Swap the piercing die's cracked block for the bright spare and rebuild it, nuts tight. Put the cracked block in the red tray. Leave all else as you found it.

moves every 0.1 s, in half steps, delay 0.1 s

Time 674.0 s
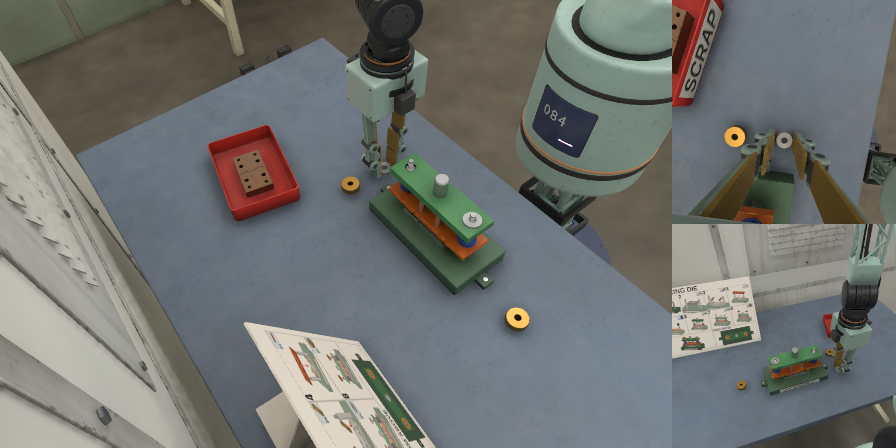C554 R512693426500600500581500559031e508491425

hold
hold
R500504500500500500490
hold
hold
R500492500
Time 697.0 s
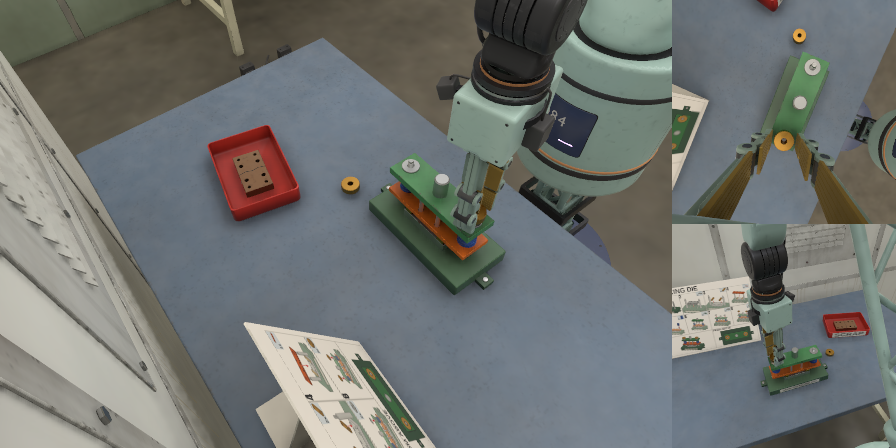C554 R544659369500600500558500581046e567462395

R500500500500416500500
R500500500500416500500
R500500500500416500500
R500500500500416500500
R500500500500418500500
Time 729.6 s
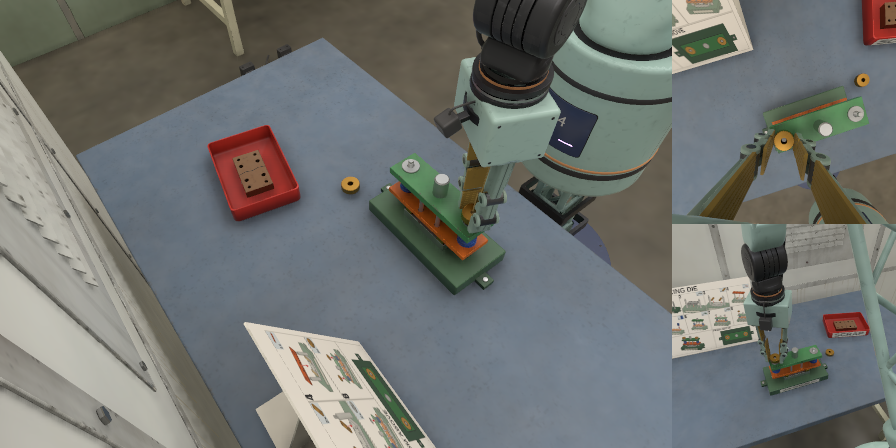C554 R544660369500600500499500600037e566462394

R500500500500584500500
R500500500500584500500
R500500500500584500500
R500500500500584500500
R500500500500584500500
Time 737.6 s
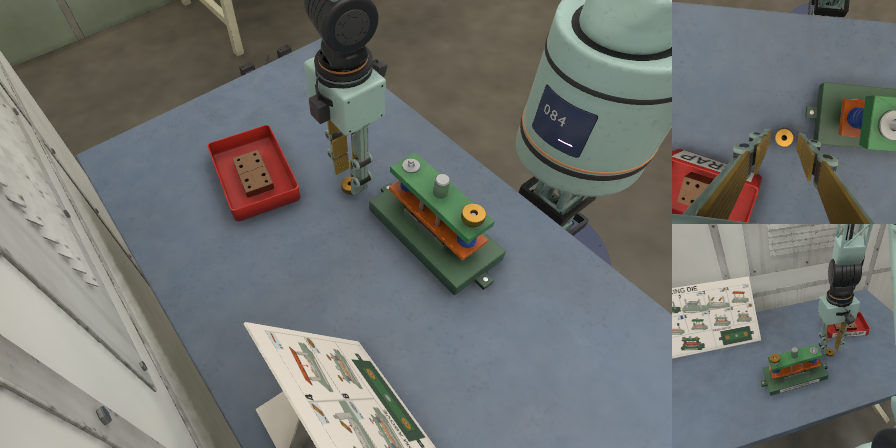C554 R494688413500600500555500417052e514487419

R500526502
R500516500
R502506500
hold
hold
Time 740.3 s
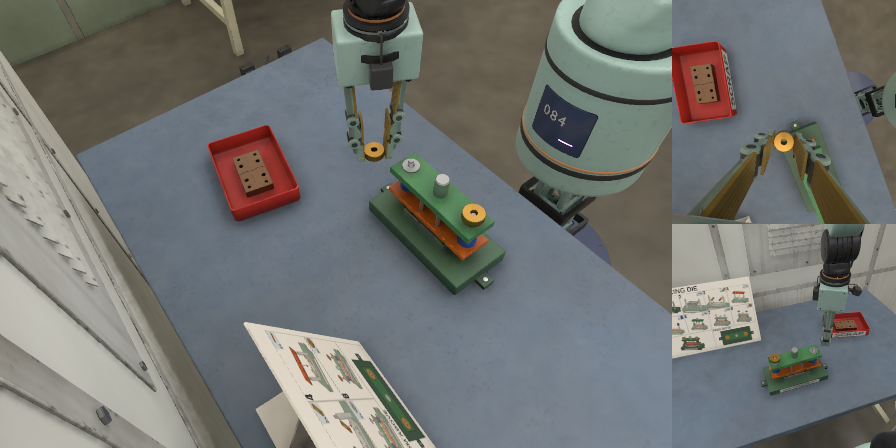C554 R508661407499600500597501526036e543464422

R527472485500422498500
R527470485500424498500
R529470485500424498500
R529472485500422498500
R529476487500422498500
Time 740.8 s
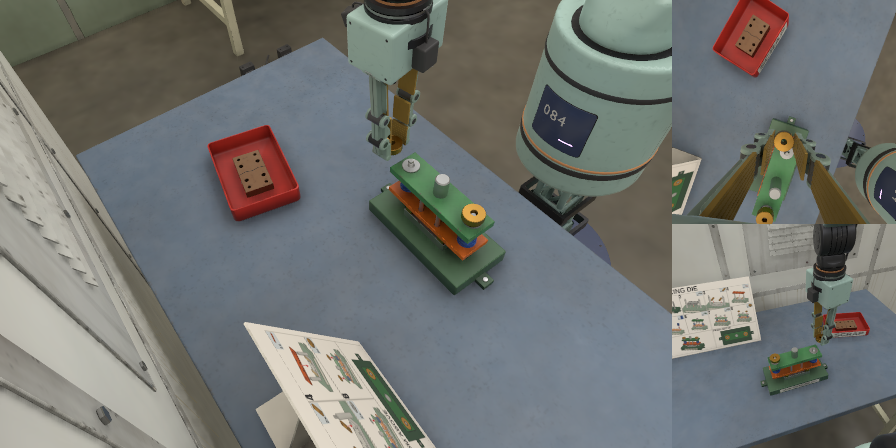C554 R514654403500600500563500578036e552459422

R529482487500424498500
R527498487500430498500
R521516490498442498500
R511524493498464498500
R506520497
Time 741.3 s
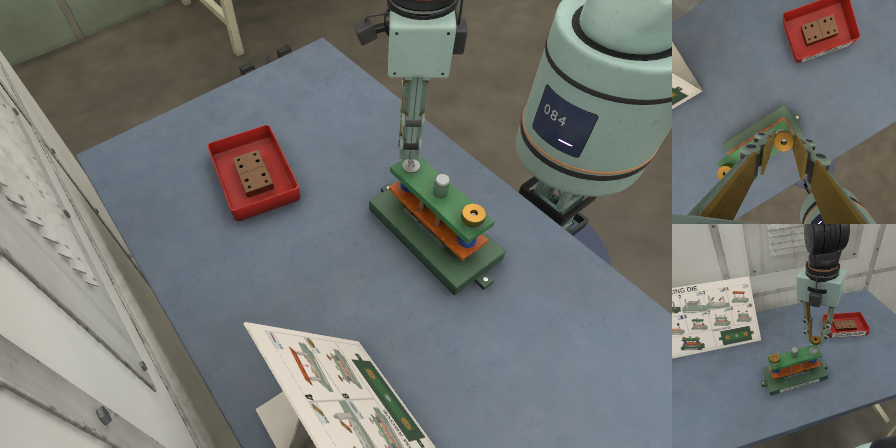C554 R521653399500600500499500600036e556457419

R502512500500496500500
hold
R500498500500500500500
R500498500
hold
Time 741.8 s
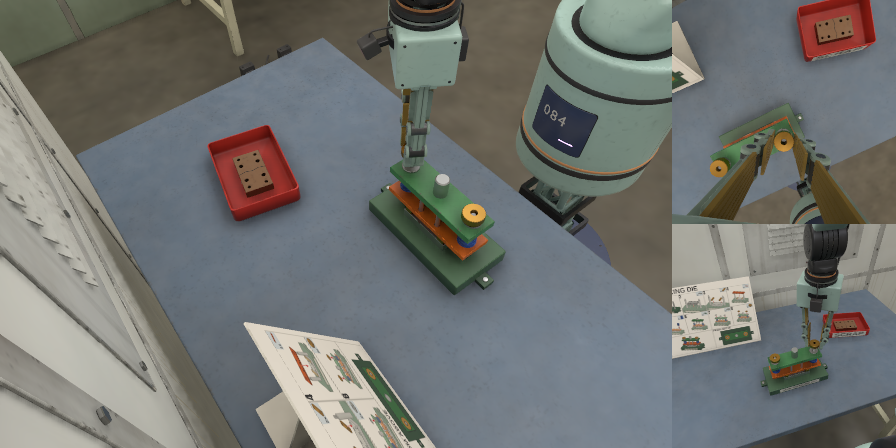C554 R522655399500600500496500600036e555458418

hold
R500504500
R500508500
R498510500
R500508500
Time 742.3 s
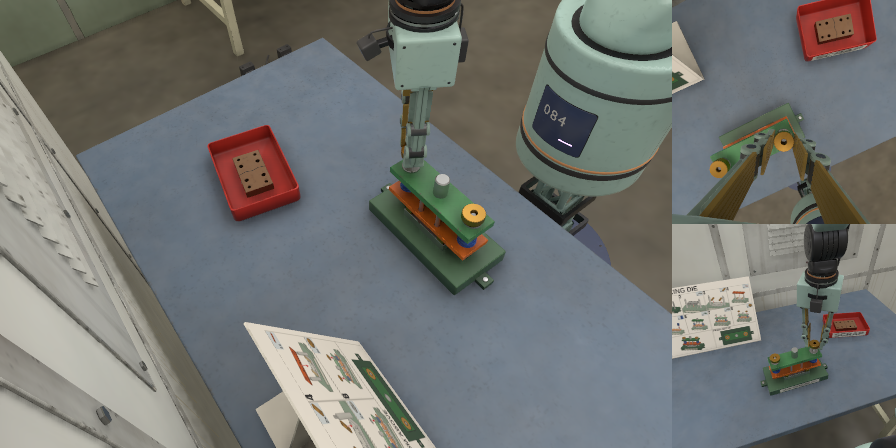C554 R522656399500600500496500600036e553459418

R500508500
R500508500
R500508500
R500510500
R500510500
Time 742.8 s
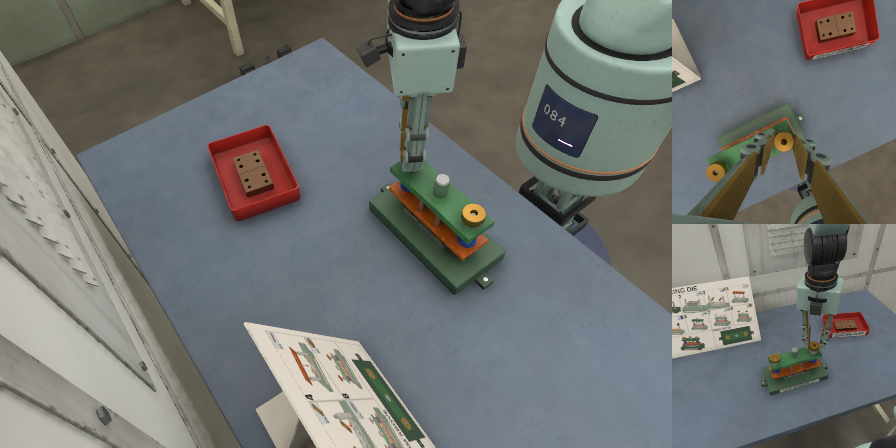C554 R522658399500600500496500600036e551461417

R500508500
R500500500
hold
hold
hold
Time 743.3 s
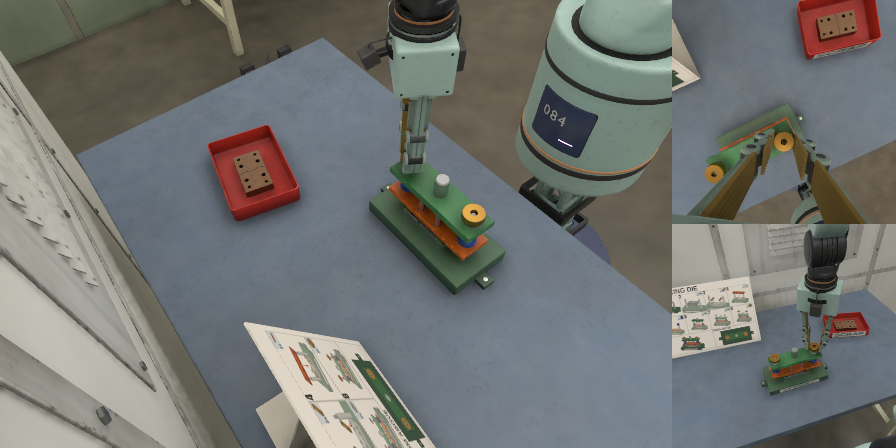C554 R522659399500600500496500600036e550461416

hold
hold
R500500500500516500500
R500500500500536500500
R500500500500558500500
R500500500500574500500
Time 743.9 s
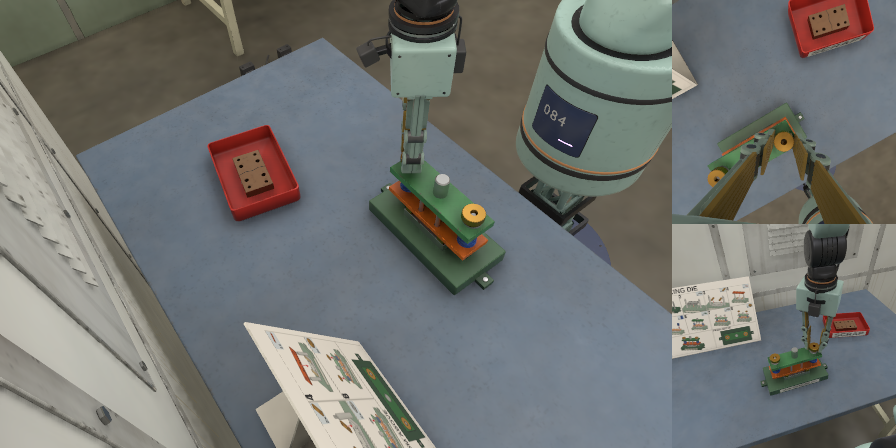C554 R522659399500600500513500599036e550461416

R500500500500582500500
R500500500500584500500
R500500500500584500500
R500500498500584500500
R500500498500584500500
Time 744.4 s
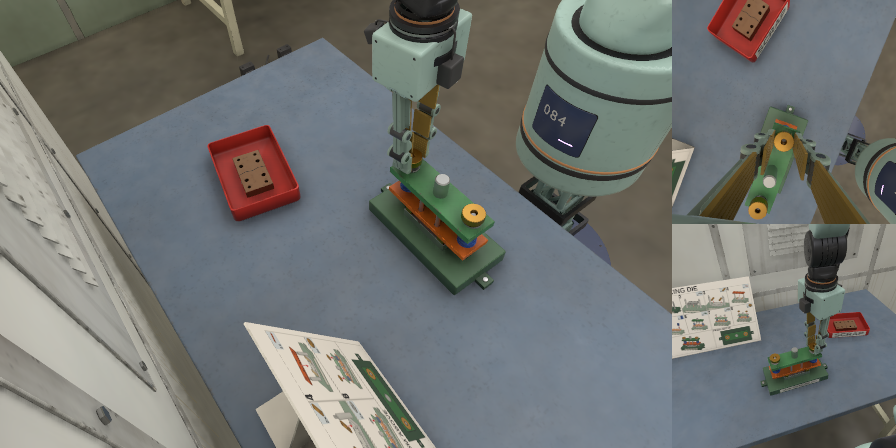C554 R522659400500600500577500564036e550461416

R498500498500584500500
R498500498500584500500
R498500498498584500500
R498500498500584500500
R498500498500584500500
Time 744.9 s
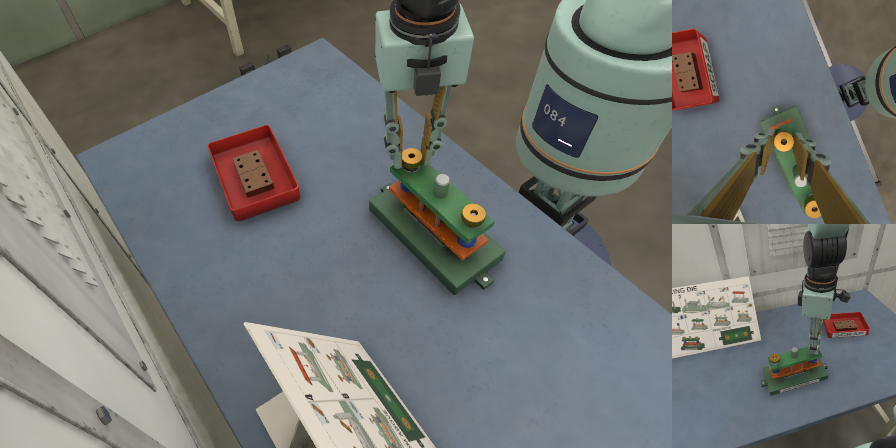C554 R522659400500600500600500501036e551461416

R498500498500584500500
R498500498498584500500
R498500498498584502500
R496500498500584500500
R496500498500584500500
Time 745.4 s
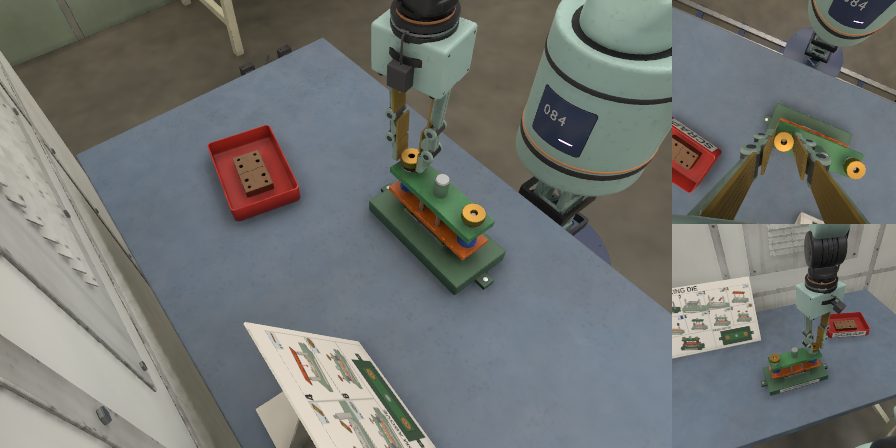C554 R522659400500600500567500426036e550461416

R496500498500584502500
R496500498498584502500
R496500498500584500500
R496500500500584500500
R496502500500584502500
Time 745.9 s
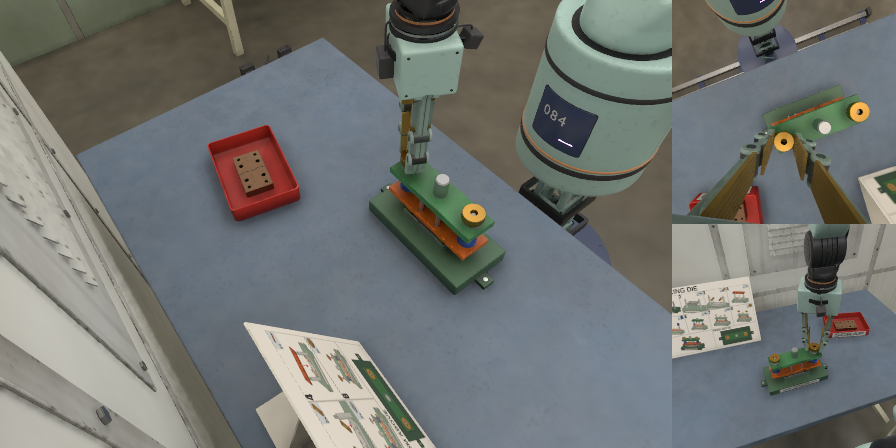C554 R522659399501600500505500400036e550461416

R496502500500586504500
R496502500500584502500
R496502500500584500500
R496502500500584500500
R496502500500584502500
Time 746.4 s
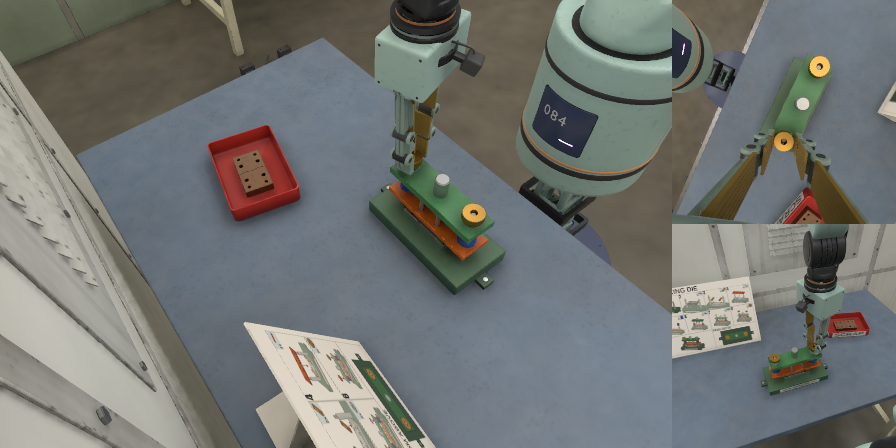C554 R522659399501600499429500430036e550461416

R496502502502584502500
R496502502500584500500
R498502500498584500500
R498502502502584502500
R498502502502584502500
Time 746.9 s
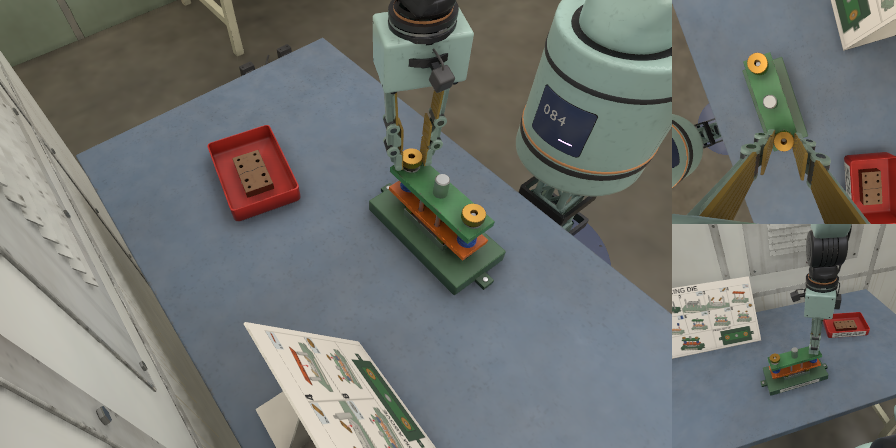C554 R522659399500600499400500498037e550461416

R498502502500586500500
R498502500498576500500
R498502500502544500500
hold
hold
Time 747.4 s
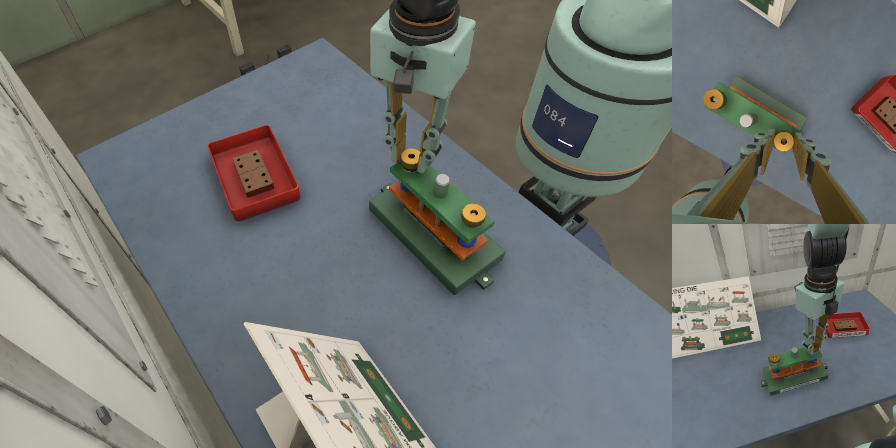C554 R522659399501600501415500553036e550462416

R500500500500500500500
hold
hold
hold
hold
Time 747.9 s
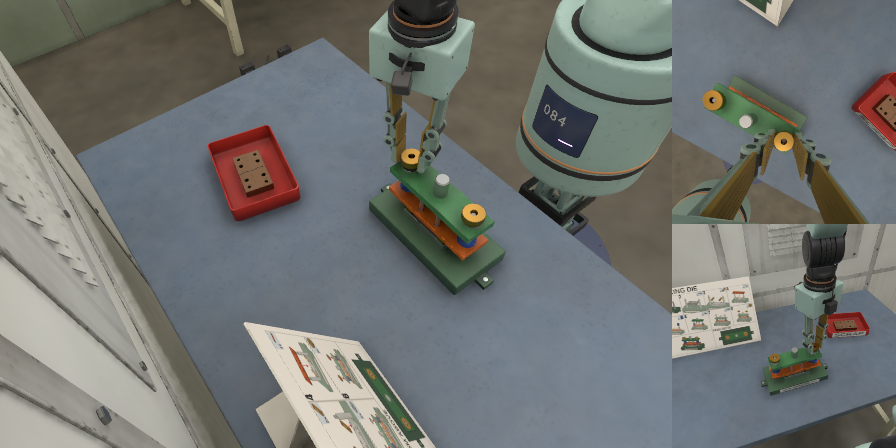C554 R522659399501600501415500553036e550462415

hold
hold
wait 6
R500500500500500500510
R500500500500500500509
hold
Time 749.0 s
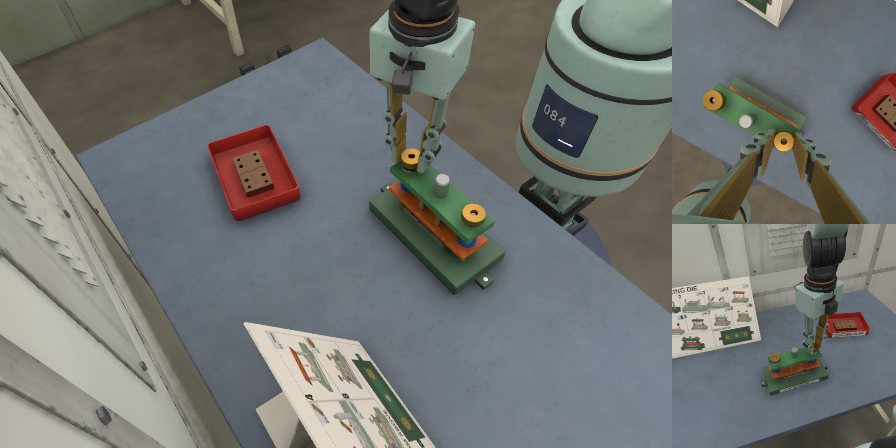C554 R522659399501600500415500552037e550461416

hold
R500500500500496500500
R500502500500484502500
R500502502498466502500
R502502502500442500500
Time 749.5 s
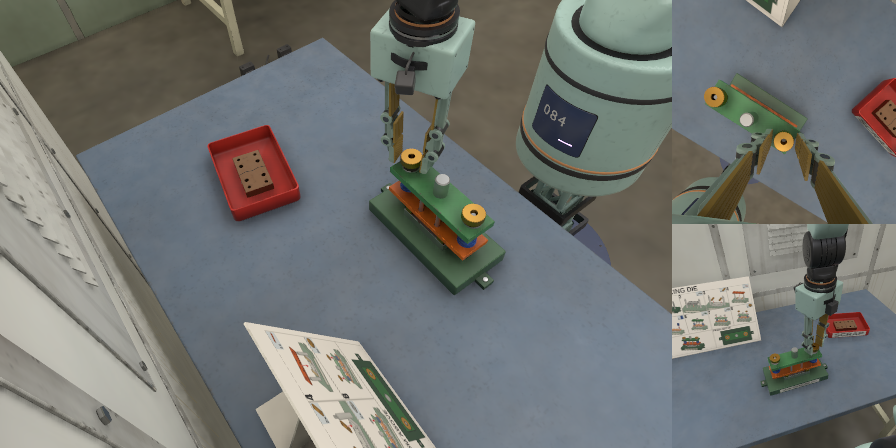C554 R522660399500600500411500546046e550462415

R500500502500424500500
R500500498500416500500
R500500500500416500500
R500500500500416500500
R500500500500416500500
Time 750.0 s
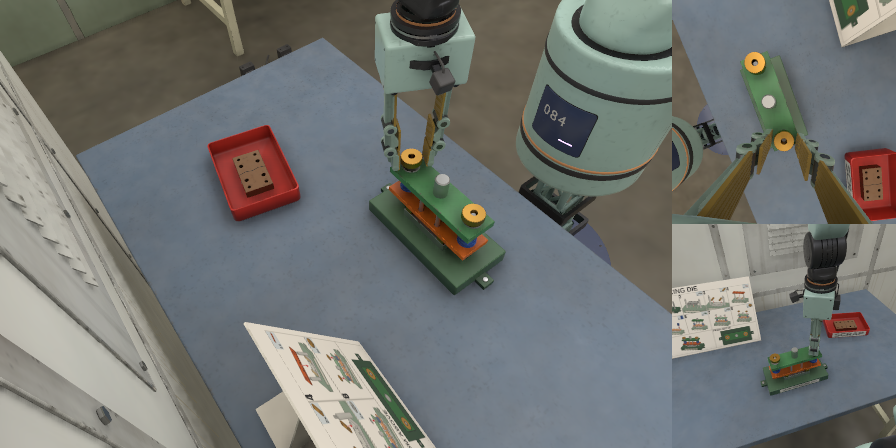C554 R522660399500600500404500471046e550462416

R500498500500416500500
R500500500500416500500
R500500500500416500500
R500500500500416500500
R500500500502416500500
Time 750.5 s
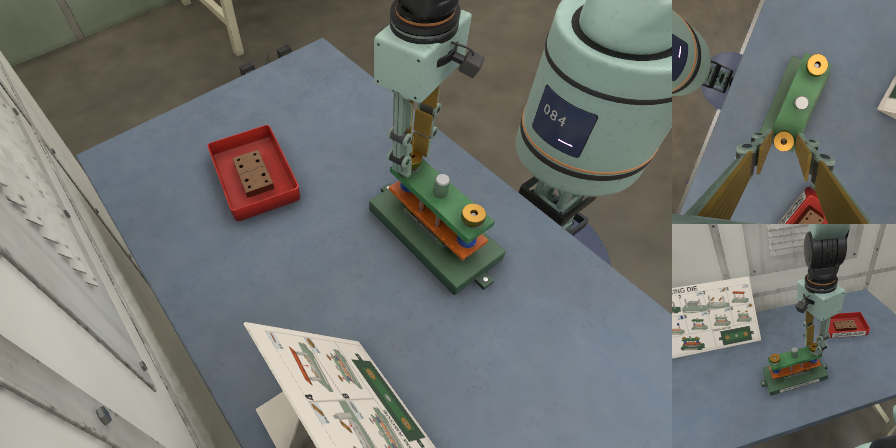C554 R522660399500600500451499413046e550461416

R500500500502416500500
R500500500500416500500
R500498500500416500500
R500500500500416500500
R500500500500416500500
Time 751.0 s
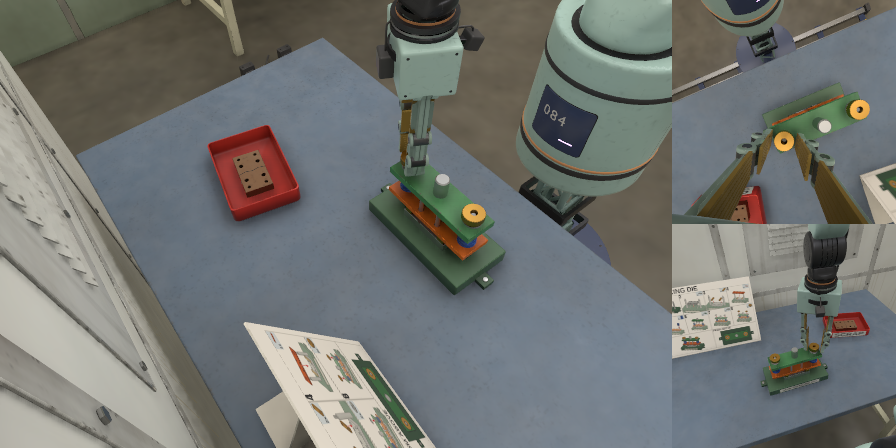C554 R522659399500600500525500403046e550461416

R500500502500416500500
R500500500500416500500
R500500498500418500500
R500500500500416500500
R500500502500416500500
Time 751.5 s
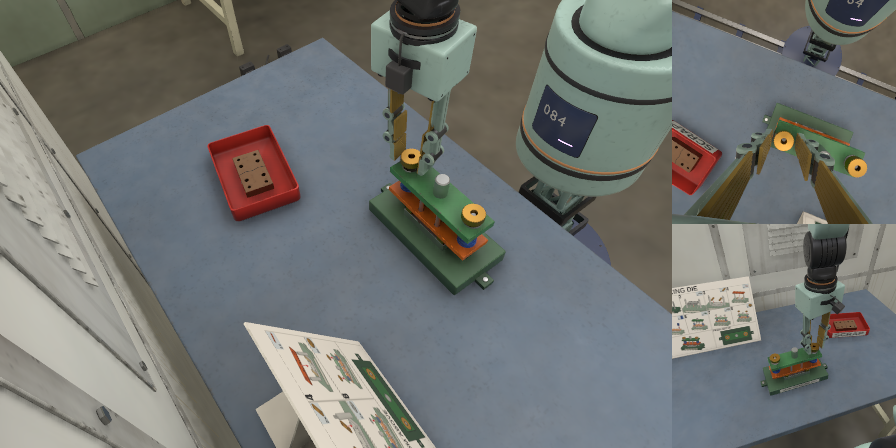C554 R522659399500600500581500441046e550461416

R500500500500416500500
R500500500500416500500
R500500500500416500500
R500500500500416500500
R500500500500418500500
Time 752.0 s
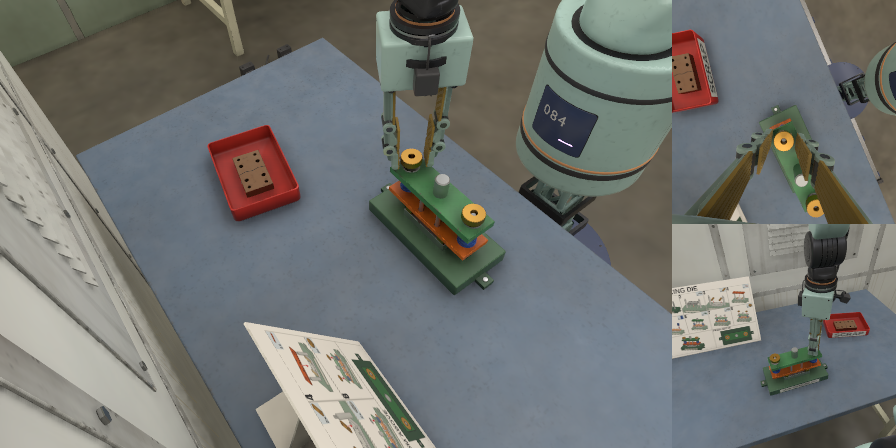C554 R522659399500600500598500521046e550461416

R500500500500416502500
R500500500500416502500
R500500500500416500500
R500498500500418500500
R500500500500418500500
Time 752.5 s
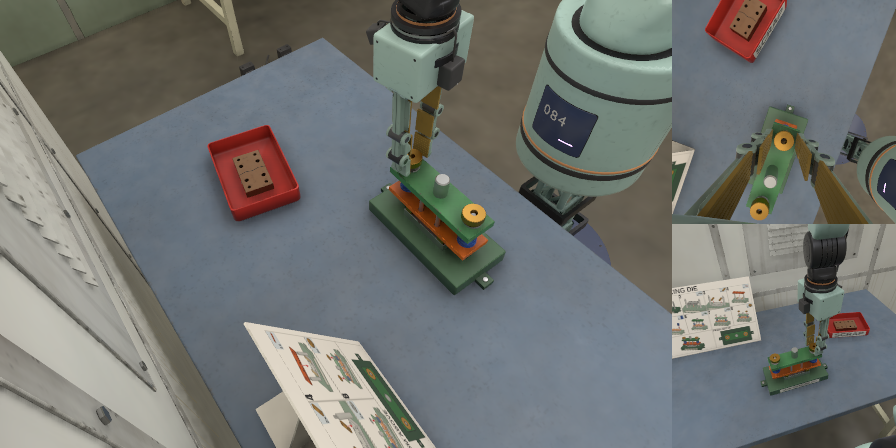C554 R522659399500600500557500582046e550461416

R500500500500416500500
R500500500500416500500
R500500500500428500500
R500500500500460500500
hold
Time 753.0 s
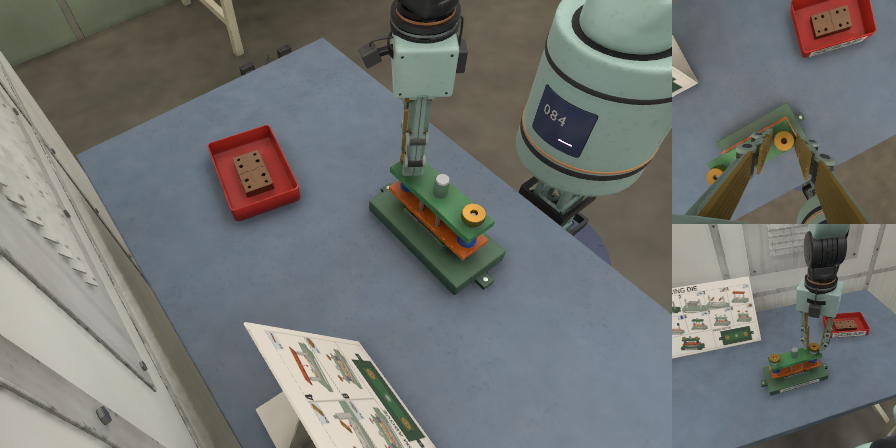C554 R522659399500600500497500600046e550461416

hold
hold
R500500500500500500478
hold
hold
hold
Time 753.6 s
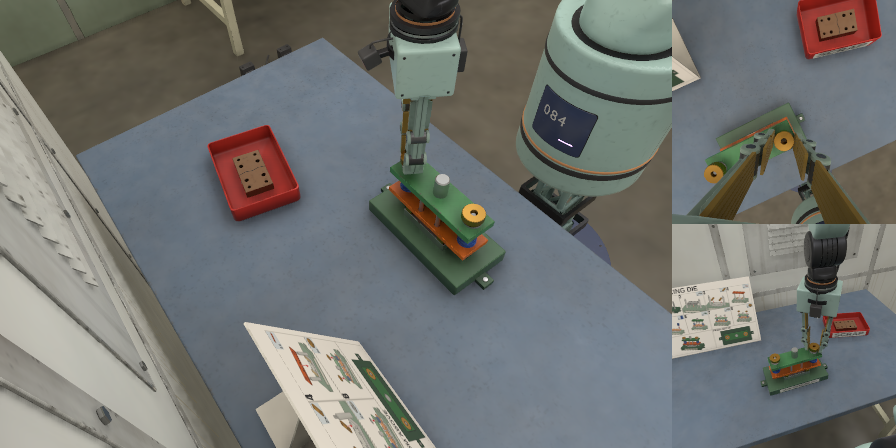C554 R522659399500600500496500600037e550461416

hold
hold
R500500500500506500500
R500500500500522500500
R500500500500542500500
R500500500500562500500
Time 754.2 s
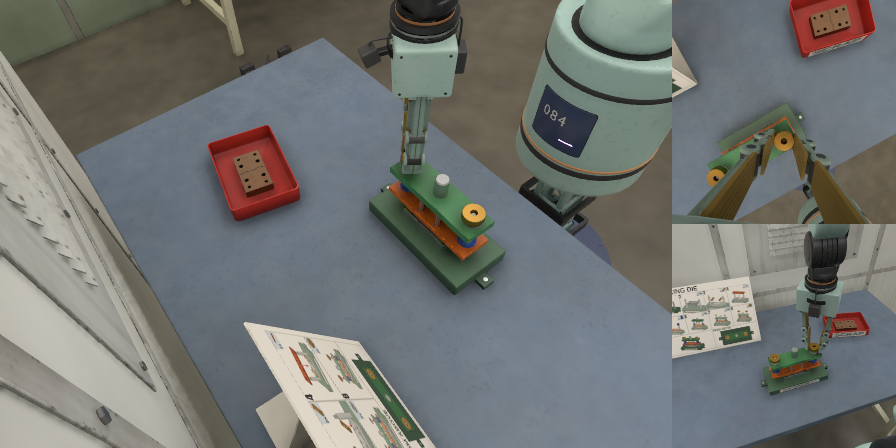C554 R522659399500600500507500600037e550461416

R500500500500576500500
R500500500500584500500
R500500500500584500500
R500500500500584500500
R500500500500584500500
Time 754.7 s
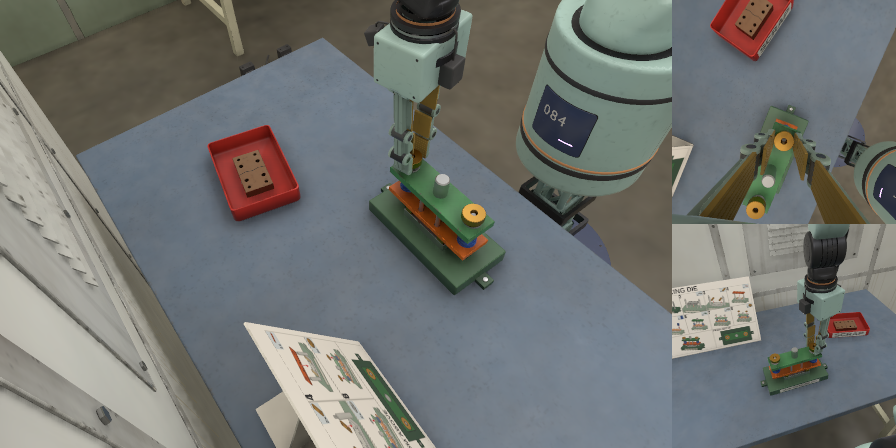C554 R522659399500600500575500566037e550461416

R500500500500584500500
R500500500500584500500
R500500500500584500500
R500500500500584500500
R500500500500584500500
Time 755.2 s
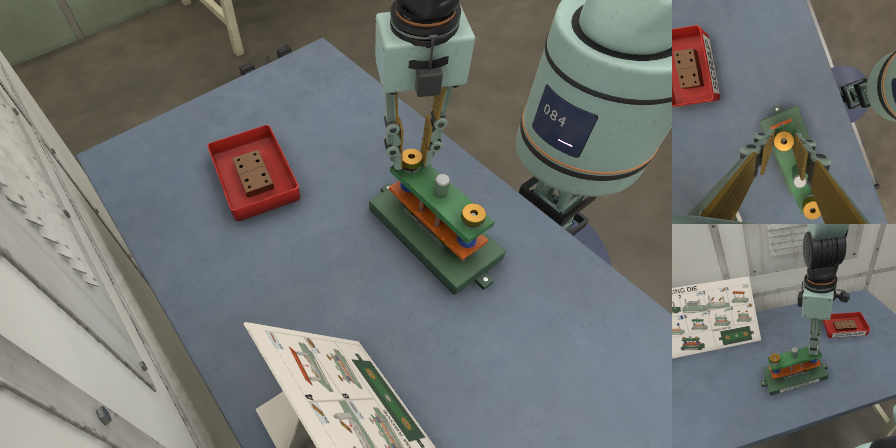C554 R522659399500600500600500504037e550461416

R500500500498586500500
R500500500500584500500
R500500500500584500500
R500500500500584500500
R500500500498584500500
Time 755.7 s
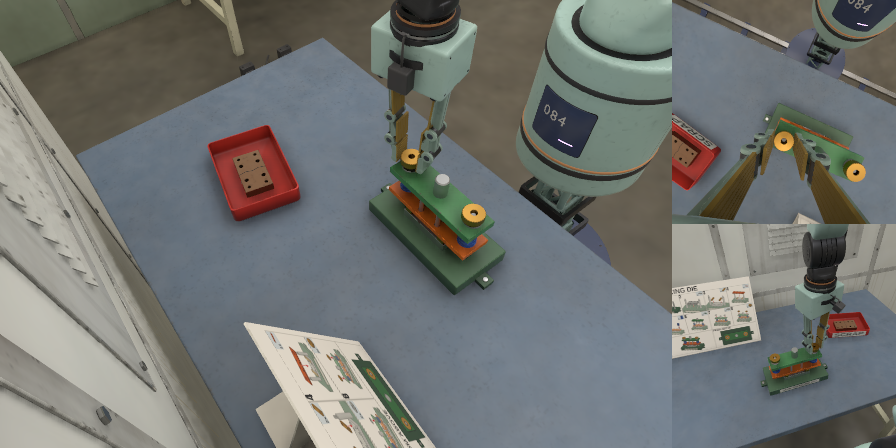C554 R522659399500600500569500428037e550461416

R500500500500584500500
R500500500500584498500
R500500500500584500500
R500500500500584500500
R500500500500584500500
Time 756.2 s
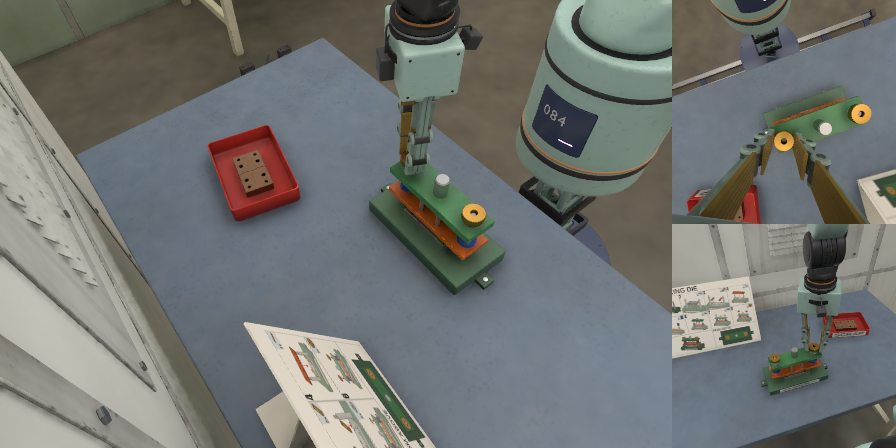C554 R522660399500600500508500400037e550462416

R500500500500584498500
R500500500500584500500
R500500500500584502500
R500500500500584502500
R500500500498584500500
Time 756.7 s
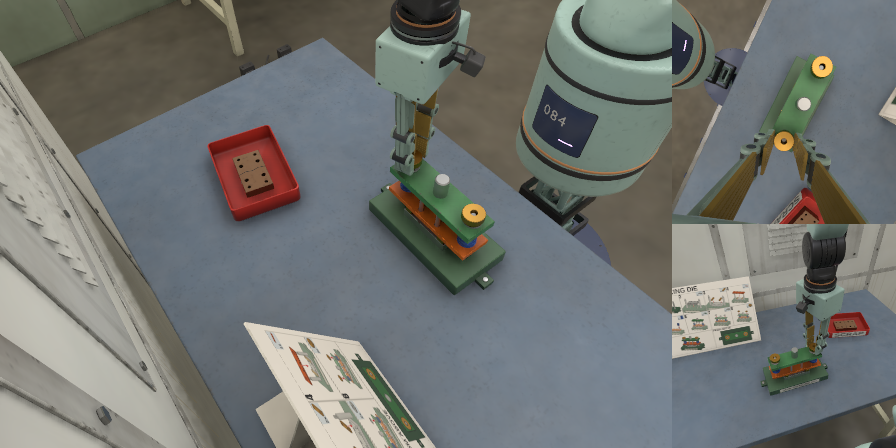C554 R522660399500600501431500427037e550462415

R500500500498584500500
R500500500500584500500
R500500500502584502500
R500500500500584500500
R500500500496584500500
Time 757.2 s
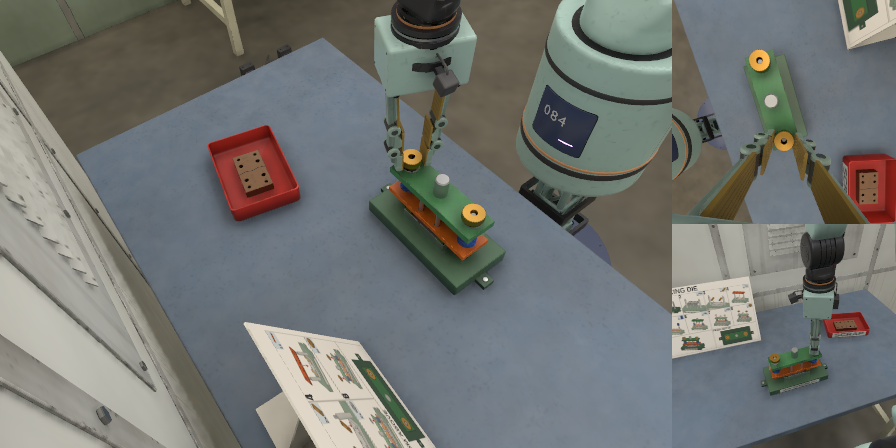C554 R522660399500600501400500495037e550462415

R500500500498586500500
R500500500504586500500
R500500500502564500500
R500500500498534502500
R500500500496510502500
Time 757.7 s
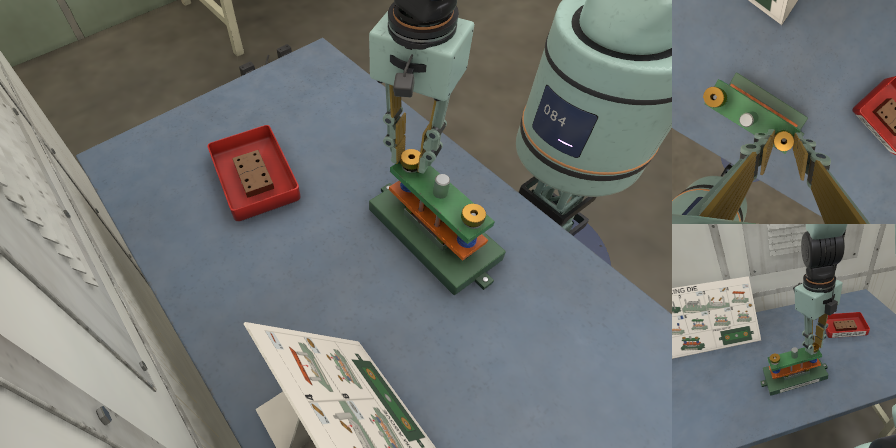C554 R522660399500600499415500552037e550462416

hold
hold
hold
R500500500498500502510
R500500500500502500509
